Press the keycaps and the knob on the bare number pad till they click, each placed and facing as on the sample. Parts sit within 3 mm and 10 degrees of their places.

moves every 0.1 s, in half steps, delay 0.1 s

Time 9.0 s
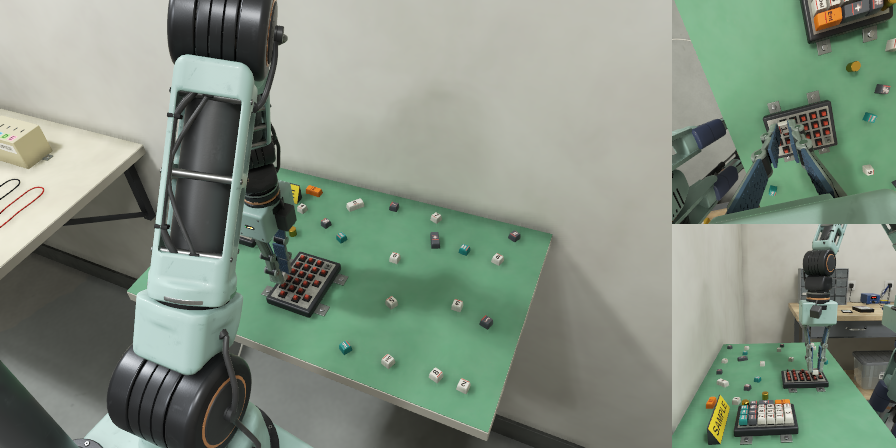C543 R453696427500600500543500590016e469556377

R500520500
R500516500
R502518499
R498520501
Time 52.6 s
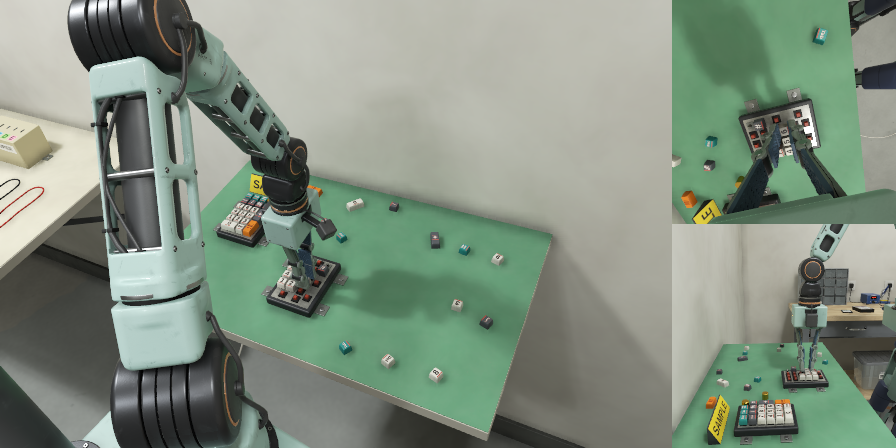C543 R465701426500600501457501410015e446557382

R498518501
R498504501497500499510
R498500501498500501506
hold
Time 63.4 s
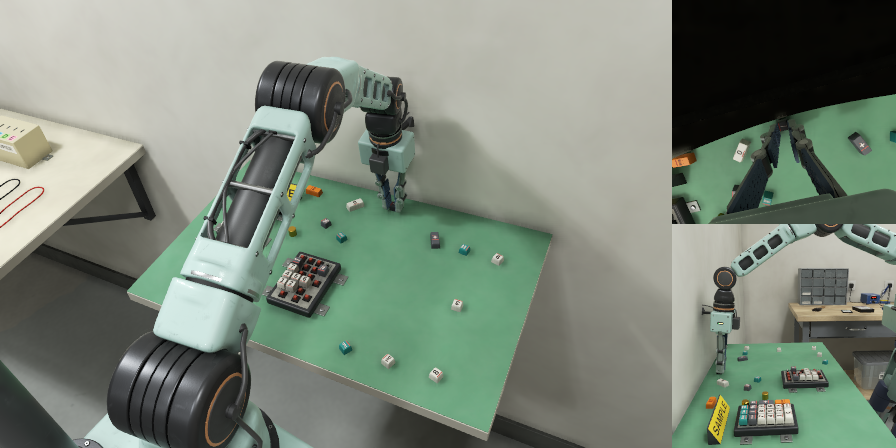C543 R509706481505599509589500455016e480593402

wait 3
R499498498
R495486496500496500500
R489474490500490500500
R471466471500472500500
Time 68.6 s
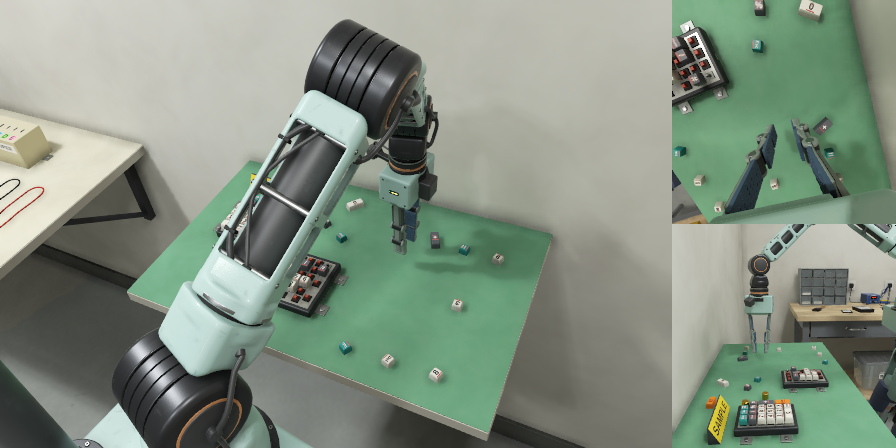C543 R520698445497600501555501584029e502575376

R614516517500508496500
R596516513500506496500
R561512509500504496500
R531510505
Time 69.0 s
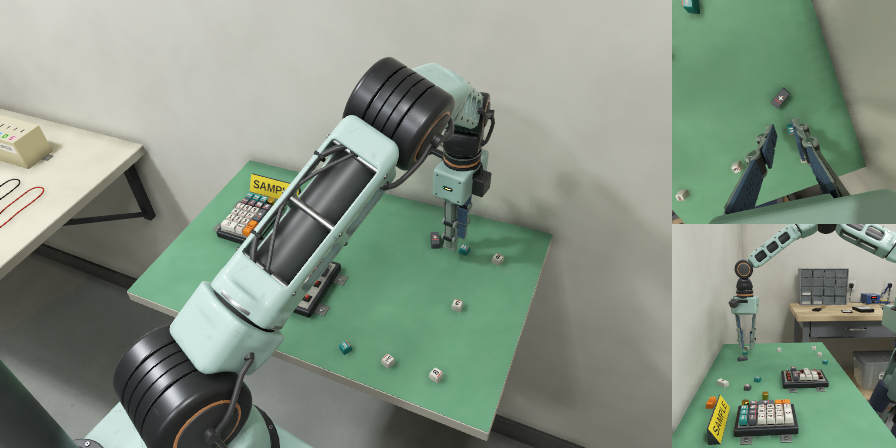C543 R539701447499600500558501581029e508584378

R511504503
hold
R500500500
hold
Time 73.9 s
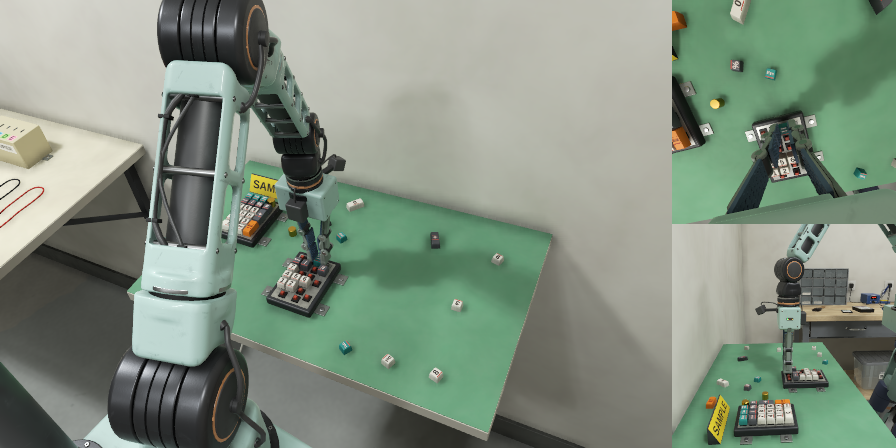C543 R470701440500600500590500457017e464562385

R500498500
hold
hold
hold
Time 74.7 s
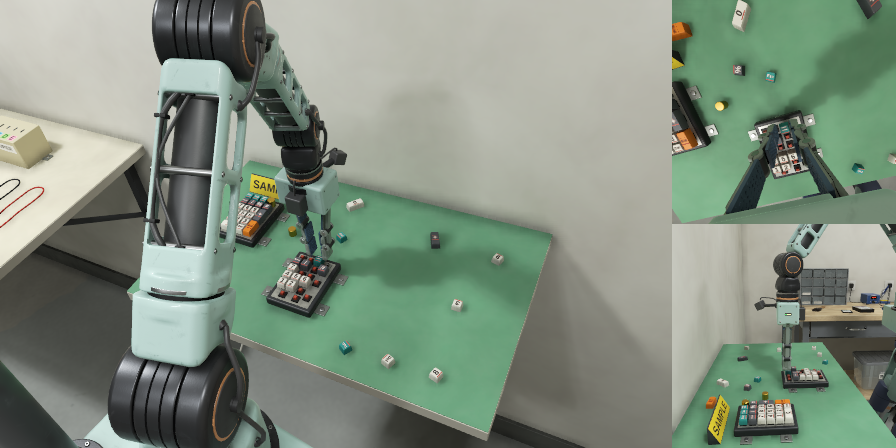C543 R471697442500600500588500452026e463561384

R542512580498552501500
R543520581500556500500
R535524563502544499500
R518524536502524499500
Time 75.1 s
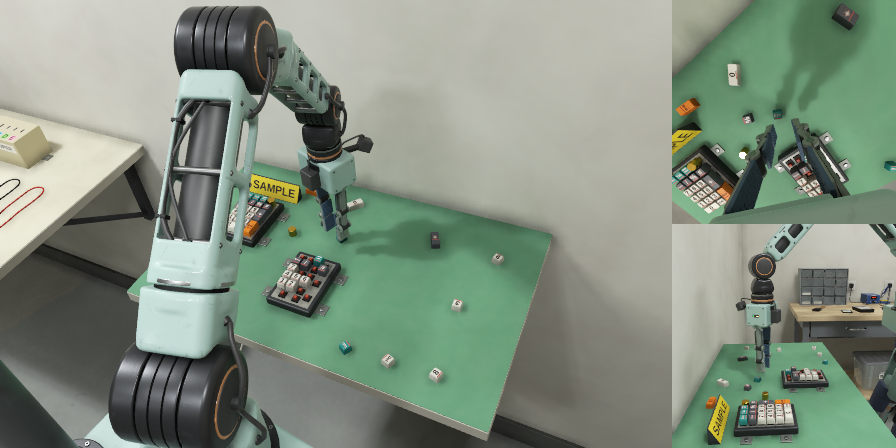C543 R480699458500600499564499423030e464570393

R506514515503510501500
hold
hold
hold
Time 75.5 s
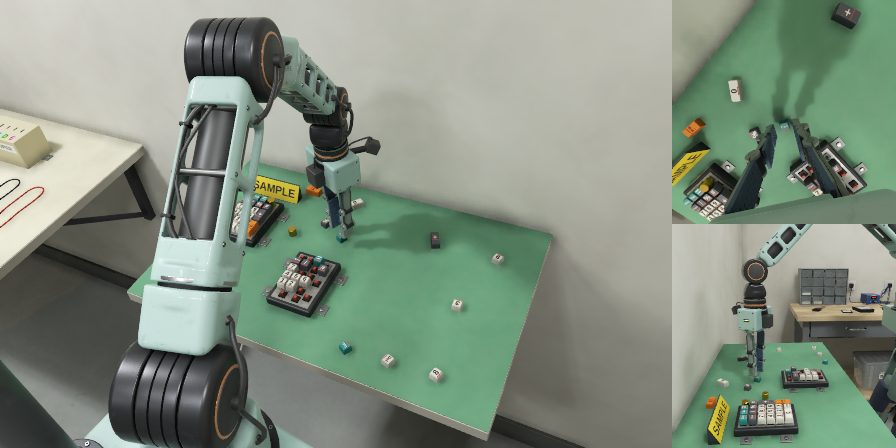C543 R481702461500600500558500419030e465574396

R500512500
R500524500
R500524500
R500514500500500500484
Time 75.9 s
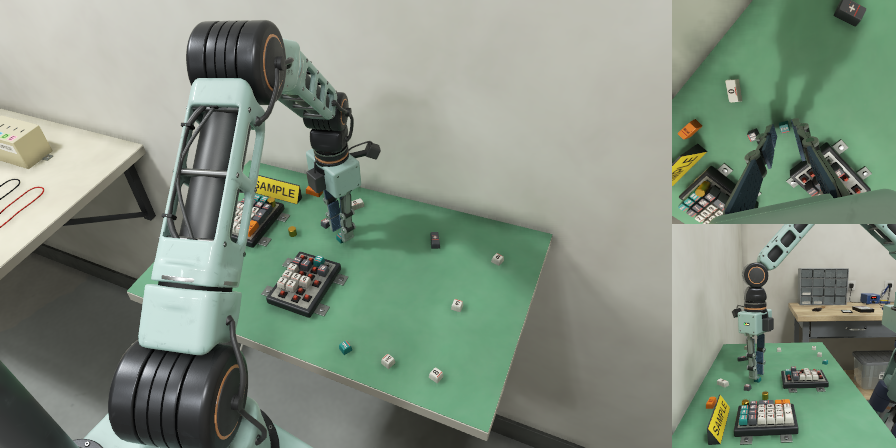C543 R481705461500600500559500419030e465576397

R500506500
hold
hold
hold
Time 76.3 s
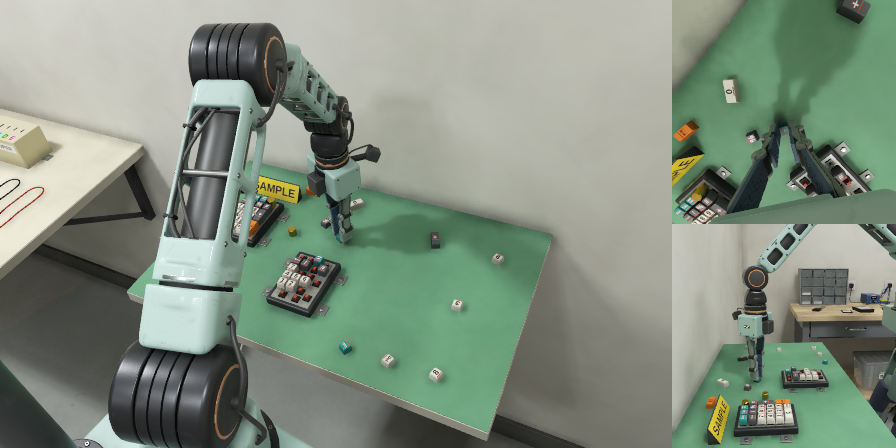C543 R481706461500600500559500419016e465577398

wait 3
R499496498
R493480492500494500500
R482460485500486500500
R460448468499472498500
R437448448499456498500
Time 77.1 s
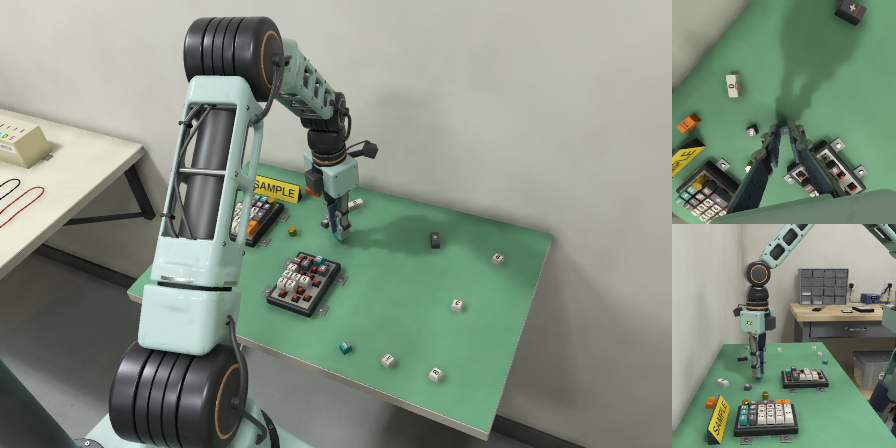C543 R479702460500600500562500422016e464573395

R427464438500446500500
R432484440498448501500
R452504458498464501500
R472514477498480501500
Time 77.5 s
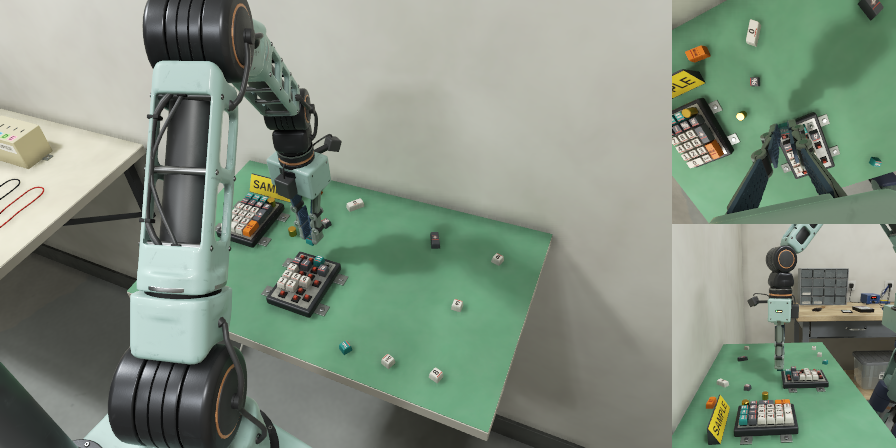C543 R466694448500600501586500449016e459561386

R490512492
R496506498
R498500501500500500500
hold
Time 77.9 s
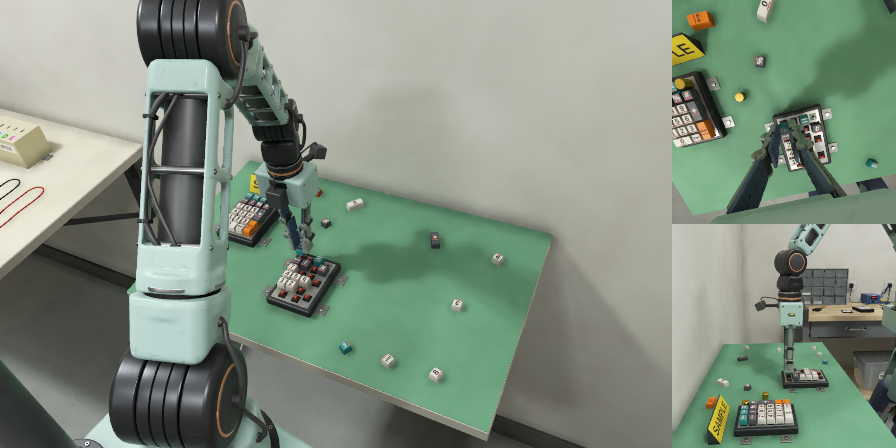C543 R462696444500600500590500456016e459561385

R501502502
R501510502
R500516500500500500492
R500518500
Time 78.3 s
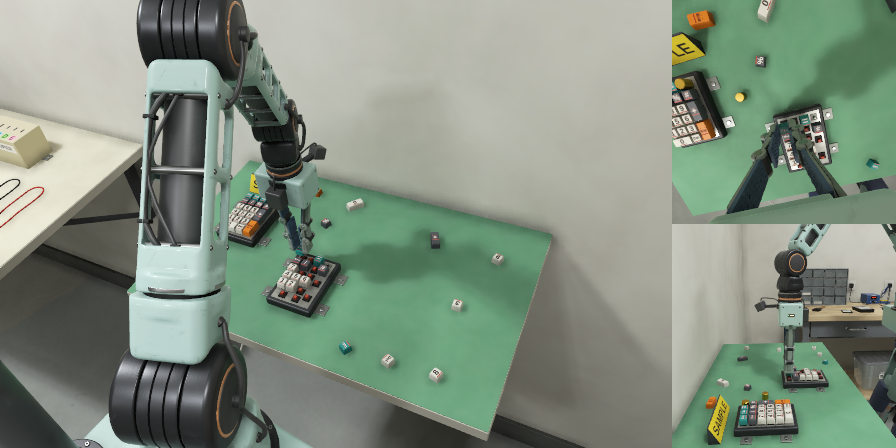C543 R462697445500600500590500457016e459561386

R499518498
R500520500
R500522500
R500526500
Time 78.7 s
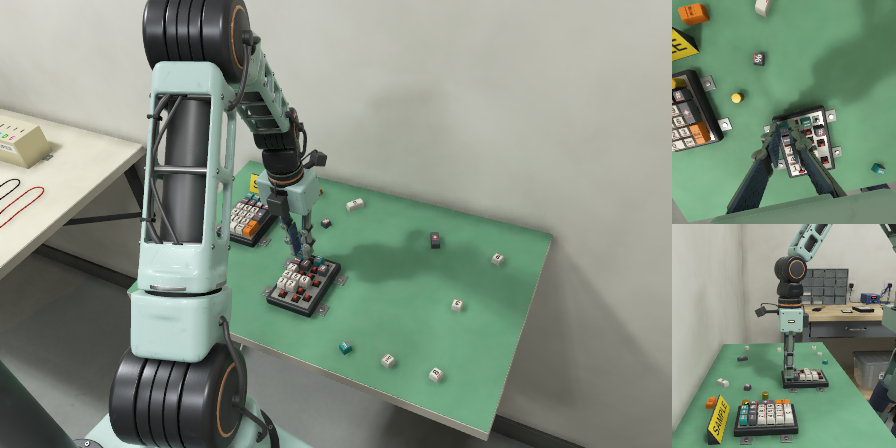C543 R462700445500600500590500457015e459563388

R500532500
R500534500
R500530500
R500516500
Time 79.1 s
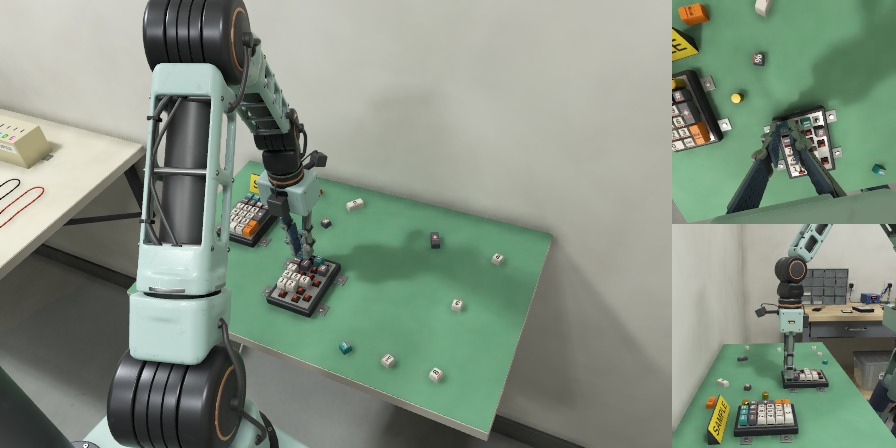C543 R462701445500600501590500457015e459564388

R500502500500500500510
R500500500500500500506
R500498500
hold
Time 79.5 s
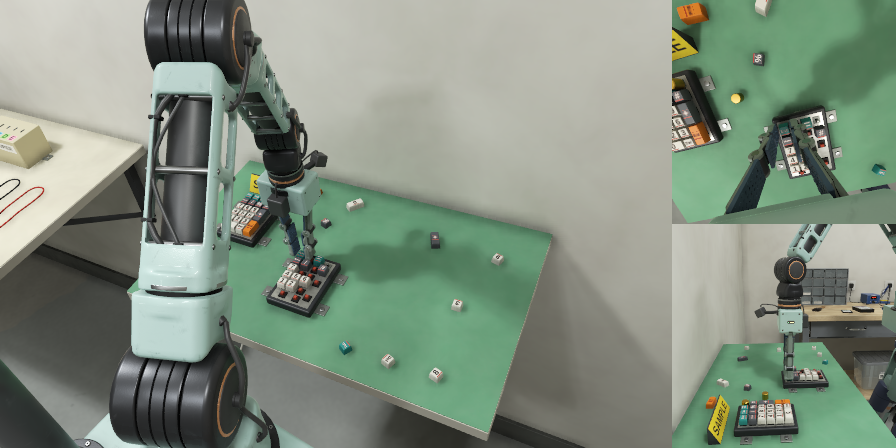C543 R462701445500600500590500457023e459563388

hold
hold
R501488502
R504478507500496500527
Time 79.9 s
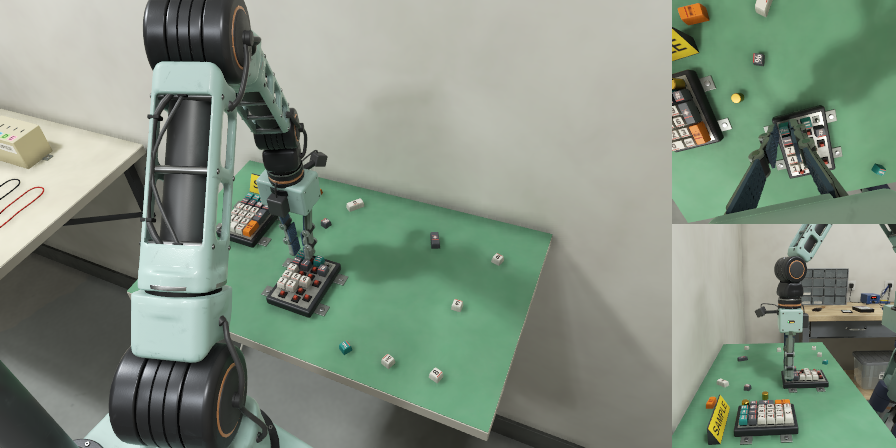C543 R462700445500600500590500457021e459563387

R518476527500486500500
R533484548499472498500
R552496576499454498500
R566504598500436500500
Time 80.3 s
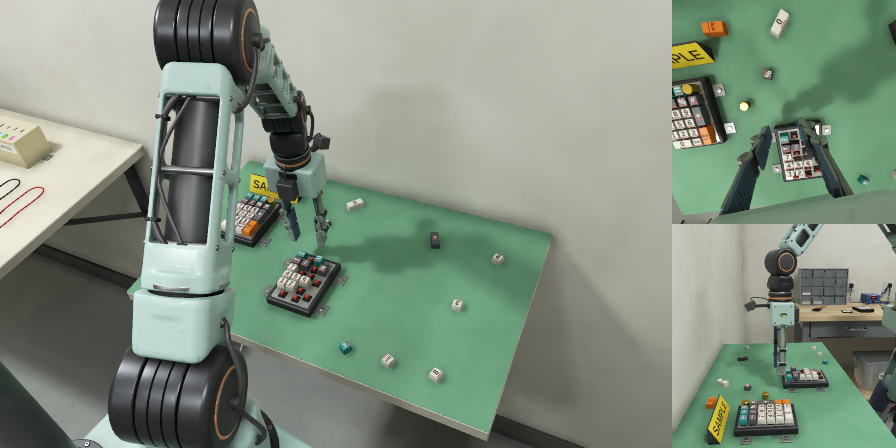C543 R467696452501600500596500471049e461564388

R573510605500428500500
R572514608500426500500
R566518601502436499500
R556520583502450499500
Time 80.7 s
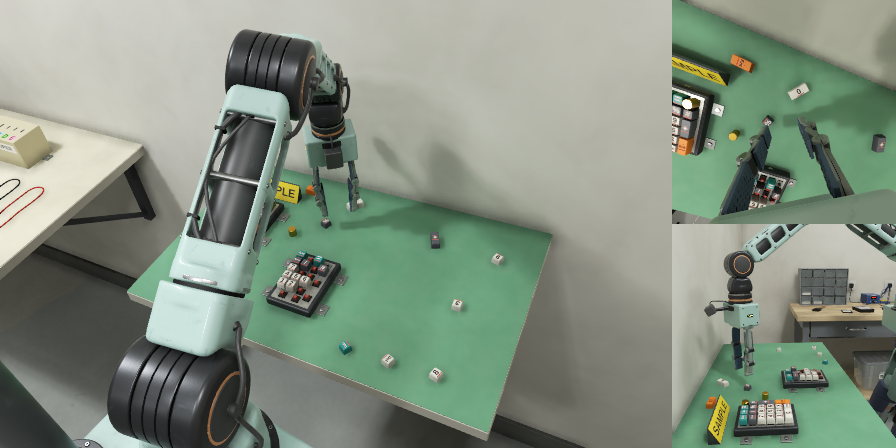C543 R482698475500600499597501523048e473581398

R536518553502468499500
R516514528502484499500
R504508511
R500502504
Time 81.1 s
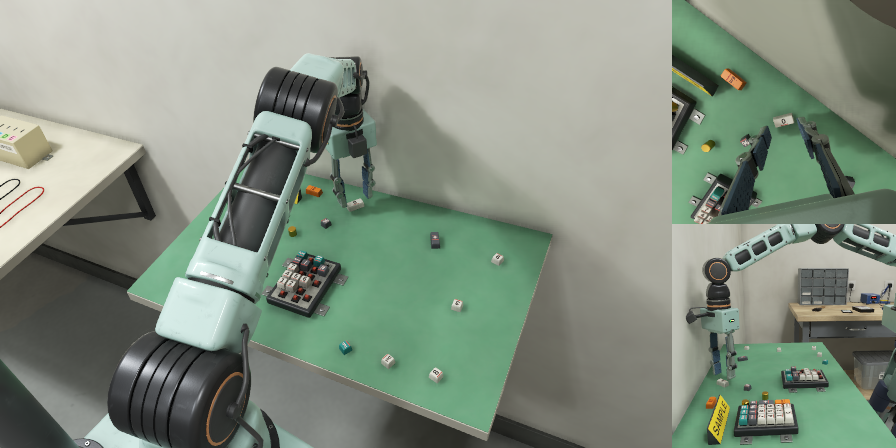C543 R489702485500600499591501542048e477597405

hold
hold
R500510500
R501522502
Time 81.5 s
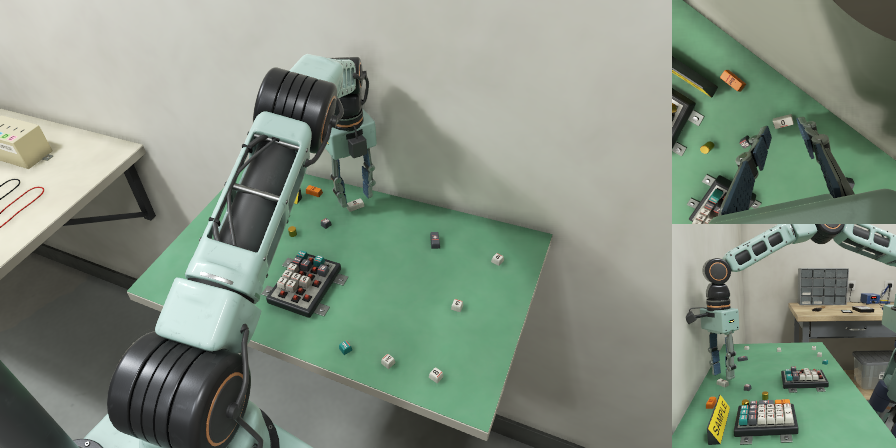C543 R489702485500600500591500542048e477598405

R501522502
R498512501502500499484
R500506500
R500502500
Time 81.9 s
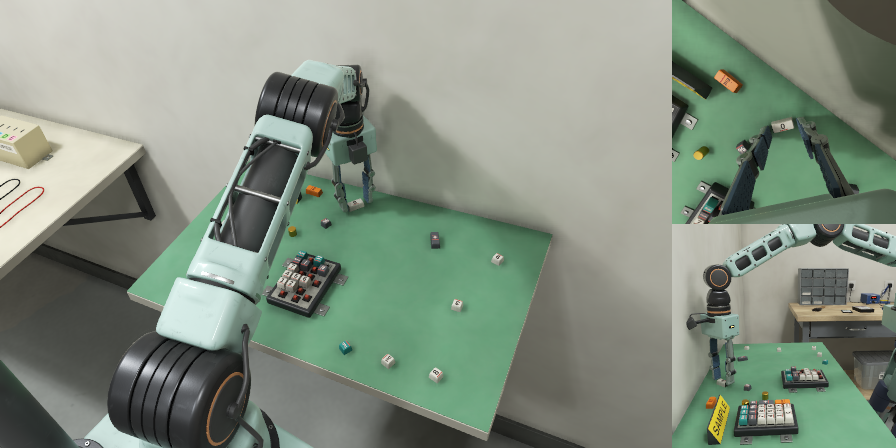C543 R488706485500600500591500542043e477599406

hold
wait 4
R499500498
R497490495501502502500
R493480488501504502500
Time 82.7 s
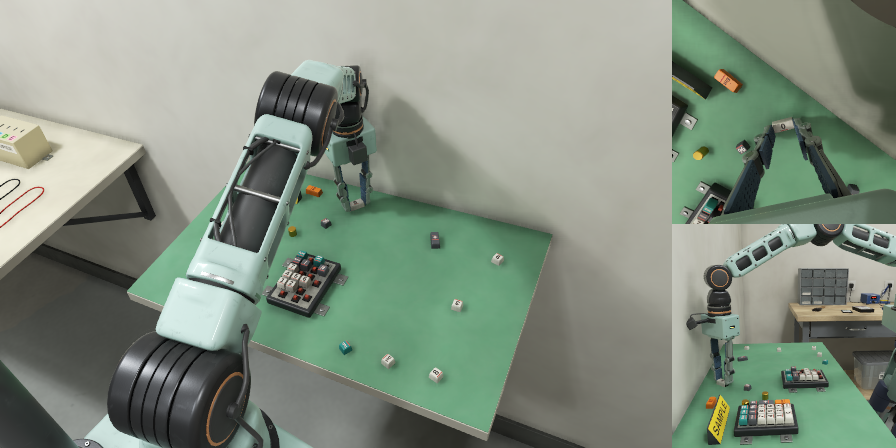C543 R488705485500600500591500541035e478598405

R483470471500512500500
R470468445498522501500
R455466420498532501500
R444468401500538500500
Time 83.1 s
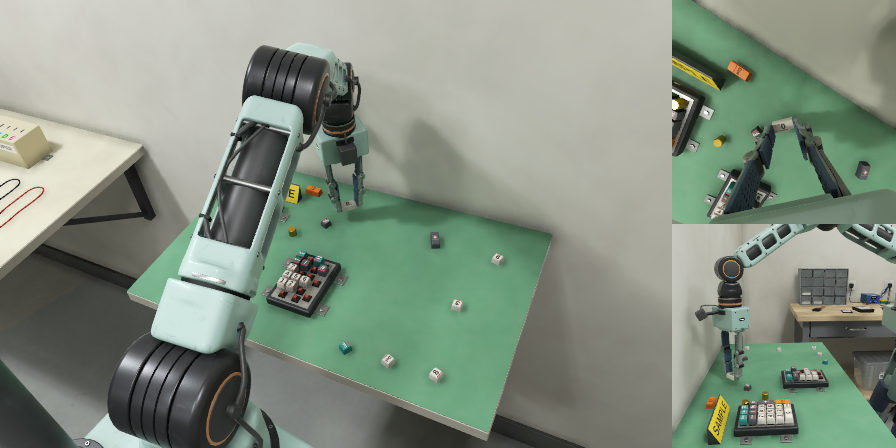C543 R482699474500600500596500527035e475582399

R435472389500544500500
R434476383498546501500
R436486382497546502500
R433494382497546502500
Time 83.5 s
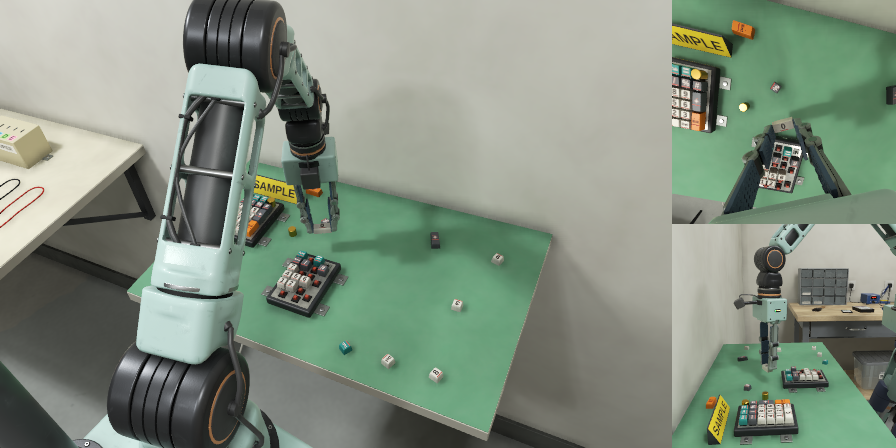C543 R470694453500600502600500498035e468566388

R434500383497546502500
R438504390498542501500
R450508411498534501500
R462512432497526502500
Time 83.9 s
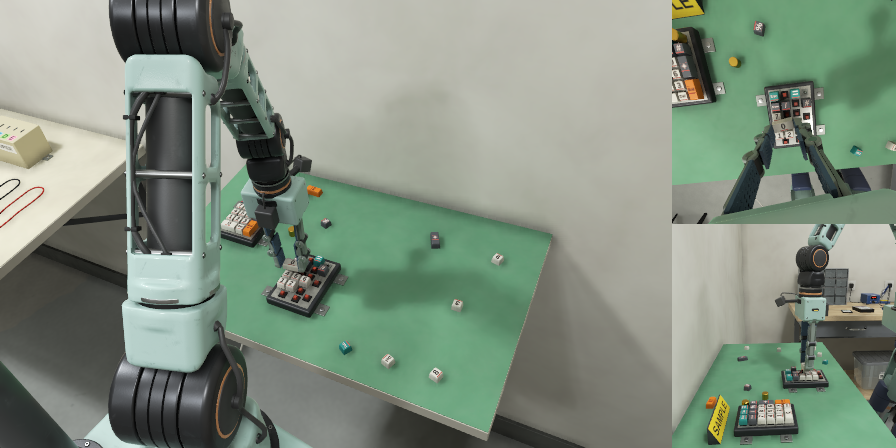C543 R457694428500600501594500466035e458554376

R478512462497516502500
R490510483
R496504493498502501500
R499502498
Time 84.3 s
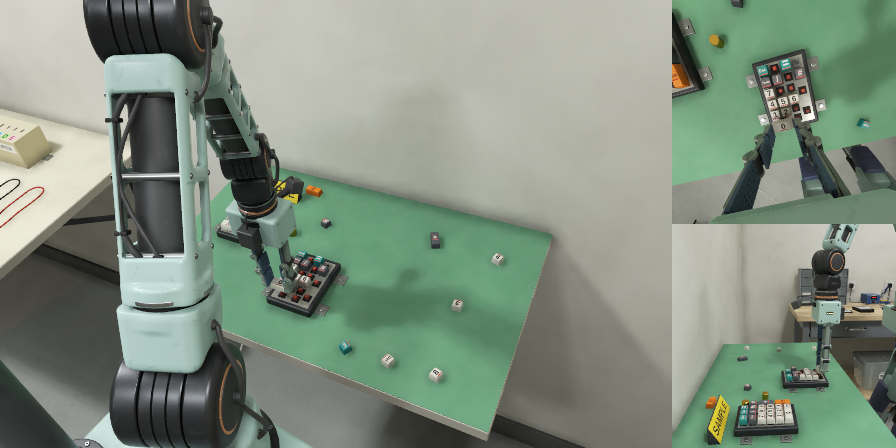C543 R453696421500600500590500457035e454551373

hold
hold
R500508500
R500516500499500498492
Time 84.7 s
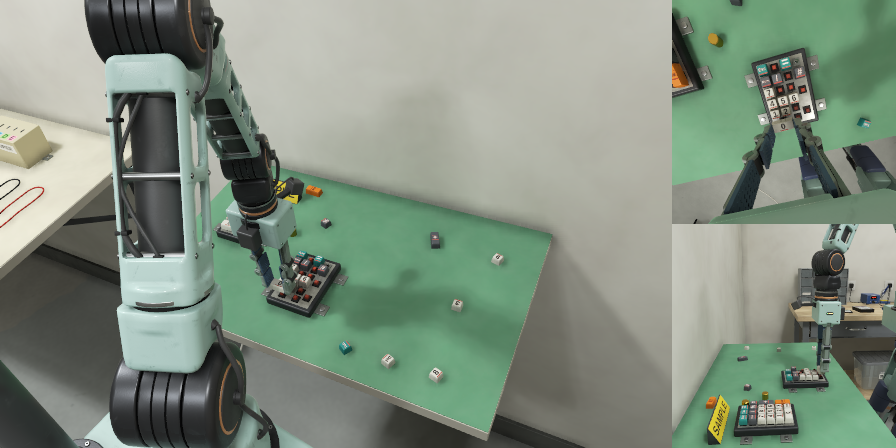C543 R453696420500600500590500457035e454552374

R500518500
R499516503500498500492
R500518500
R502522499
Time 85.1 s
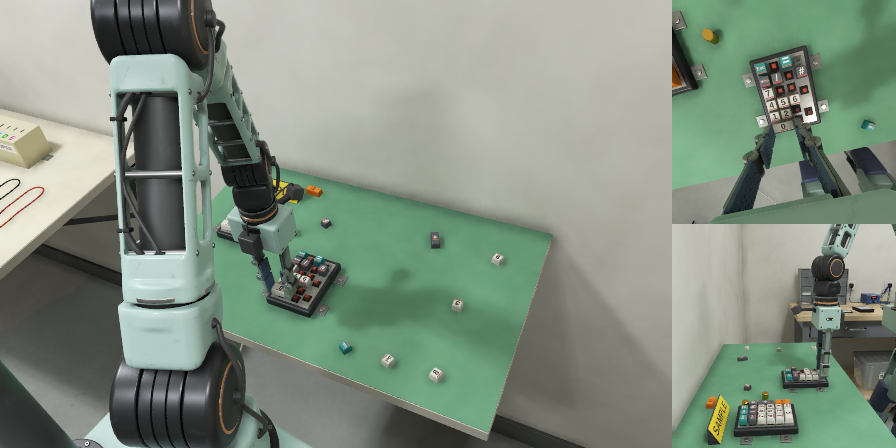C543 R453700421500600500590500457034e454553376

R500526500
R500532500
R500534500
R500532500
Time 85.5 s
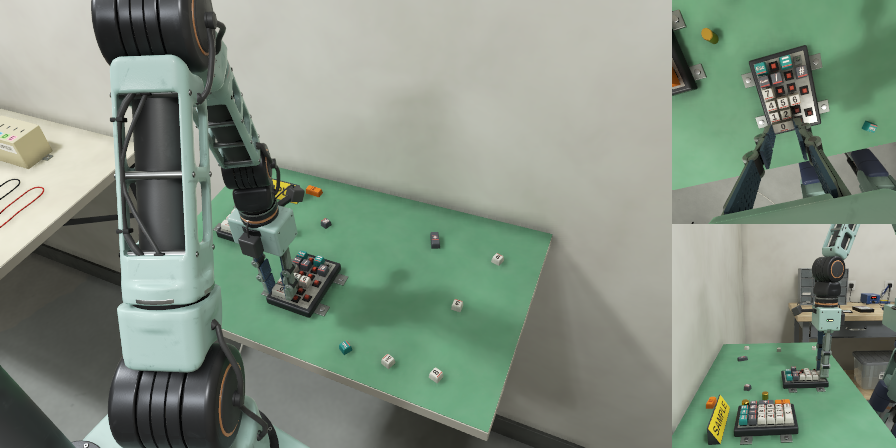C543 R453700421500600501590500457034e454554378

R500516500
R500502500498502501510
R500500500500502500506
R500498500500500500500
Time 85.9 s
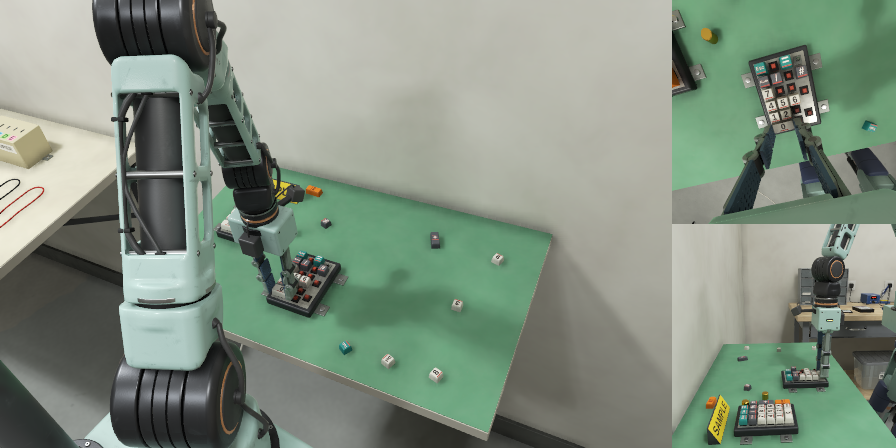C543 R453700421500600500590500457036e454554377

hold
hold
R500500500
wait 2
R502490499
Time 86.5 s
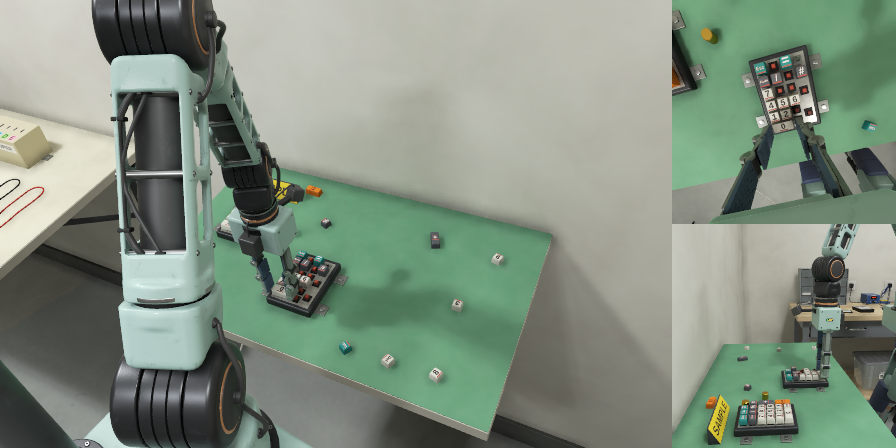C543 R453700421500600500590500457040e454553377

R507482496
R520480483500504500500
R539484468500508500500
R566492447500514500500
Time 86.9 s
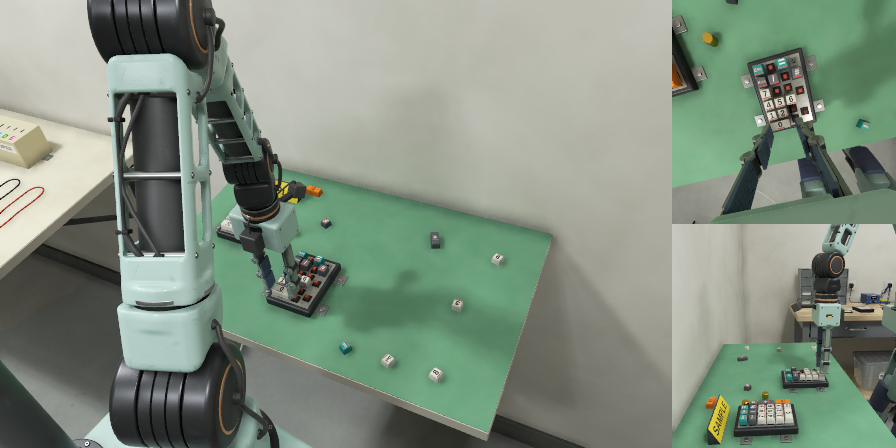C543 R456696418500600500589500455040e456550372

R588498432500518500489
R600504425500522500500
R608508419500526500500
R607514417500526500500
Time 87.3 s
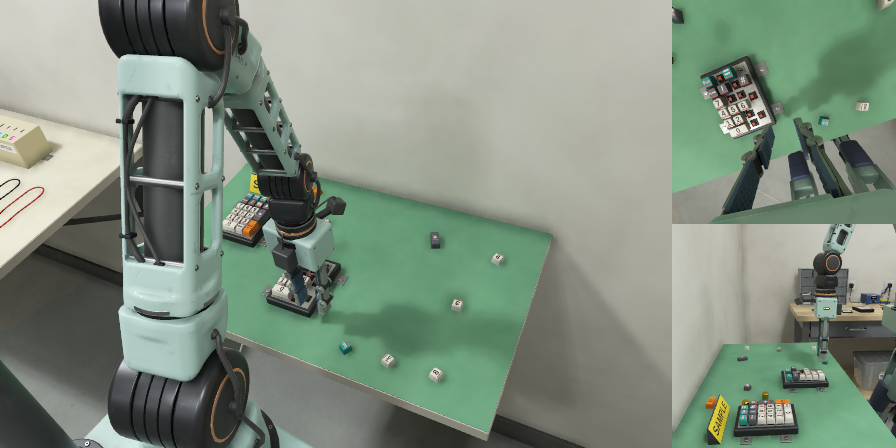C543 R472696406500600501583500445033e462548366

R601516420499522498500
R589518430497518499500
R570516445497514499500
R545514467499510498500
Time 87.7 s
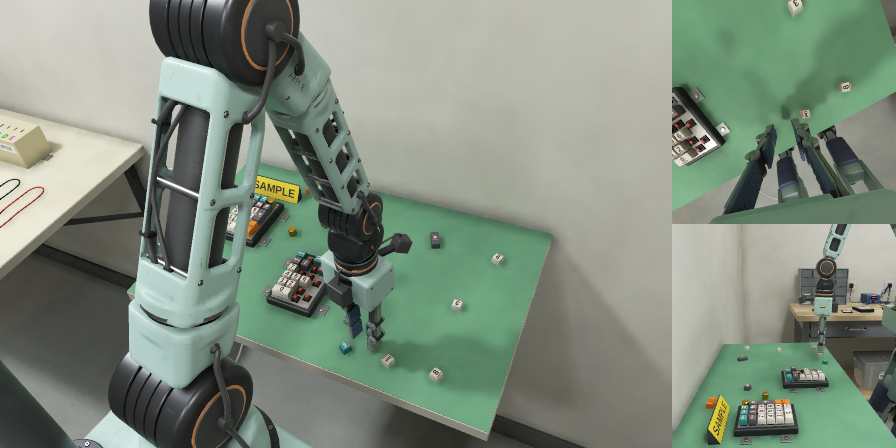C543 R493699389499600501573501432029e475548360

R523512484
hold
R502502499
hold
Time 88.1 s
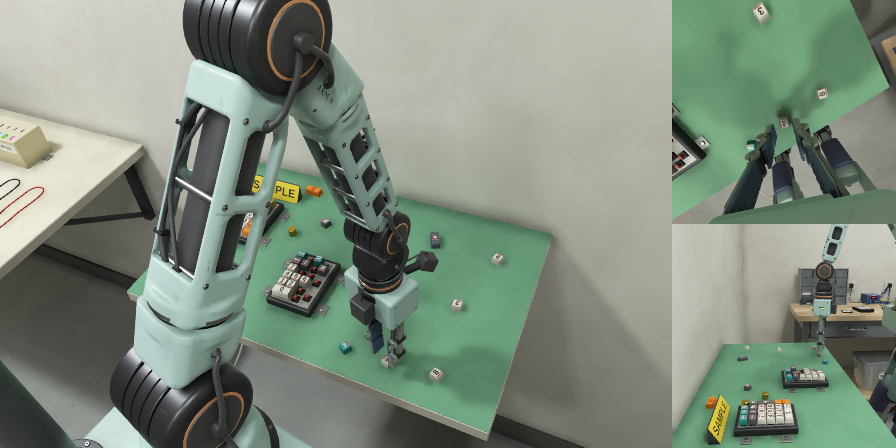C543 R500702384500600501570501428029e480550359

hold
R500512500
R499524498
R499524498
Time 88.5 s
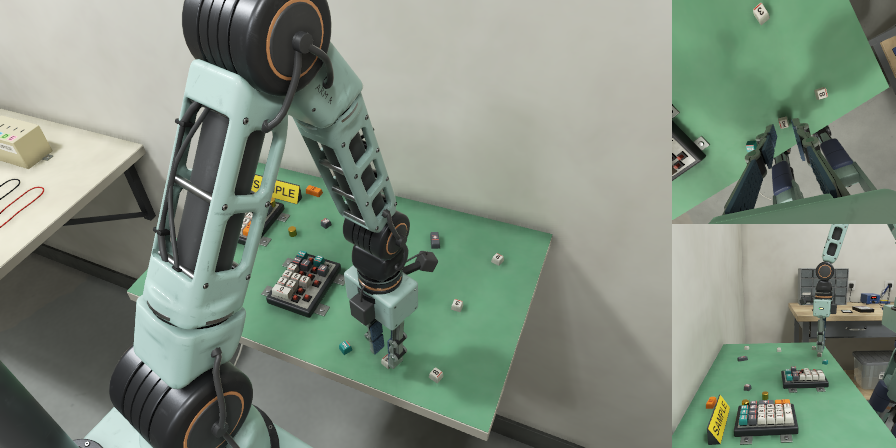C543 R500703384500600500570500428029e481551361

R497514499500500500484
hold
R500502500
hold
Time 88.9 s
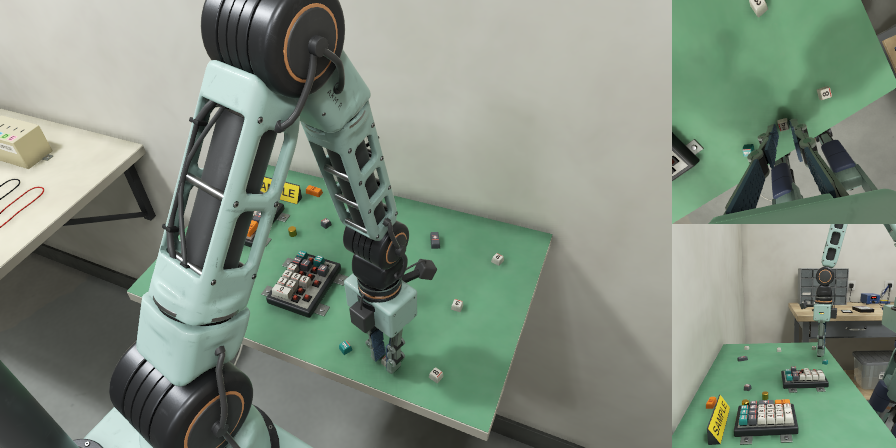C543 R499706384500600500570500428018e482552363

hold
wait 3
R500498500500498500500
R496490505500482500500
R485478514499462498500
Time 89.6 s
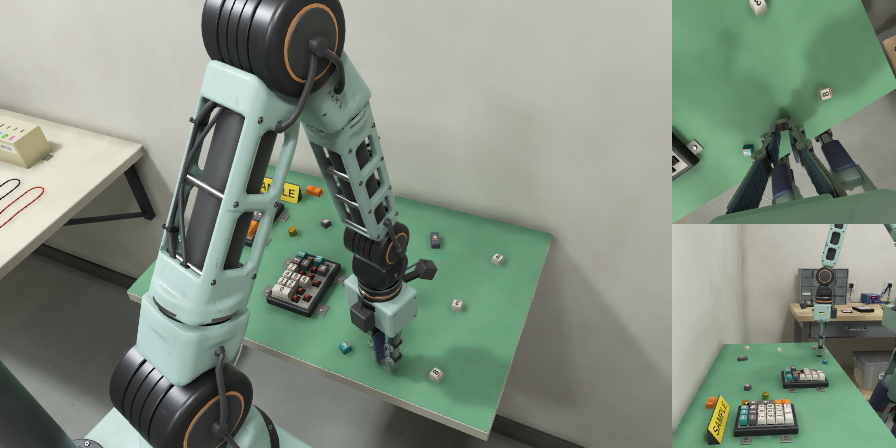C543 R499705384500600500571500430016e482552362

R463470531499432498500
R440468551500408500500
R421466571500396500500
R406468585500392500500
